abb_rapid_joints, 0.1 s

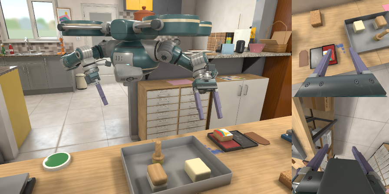R joints 73 21 -68 101 -93 91 -61, 303 10 101, -10 32 -94, -68 -71 -17, 80. L joints -37 52 55 132 -133 88 41, 271 474 113, 50 36 -79, 60 -80 2, 59. Torso joints 573. Camera 890 540 379, -84 -45 -32, -47 88 0
T_ROB_R: MoveAbsJ [73.0,20.8,-68.2,100.8,-93.1,91.0,-61.1], vmax, fine, tool0;
T_ROB_R: g_MoveTo 80.0;
T_ROB_L: MoveAbsJ [-36.9,52.1,54.6,131.6,-132.8,87.9,41.0], vmax, fine, tool0;
T_ROB_L: g_MoveTo 58.8;
Set_torso [572.7];

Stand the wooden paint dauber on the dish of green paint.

T_ROB_R: MoveAbsJ [73.0,20.9,-68.2,100.8,-93.1,90.9,-61.2], vmax, fine, tool0;
T_ROB_L: MoveAbsJ [-32.2,58.6,44.3,129.8,-133.4,79.1,41.5], vmax, fine, tool0;
T_ROB_L: g_MoveTo 45.8;
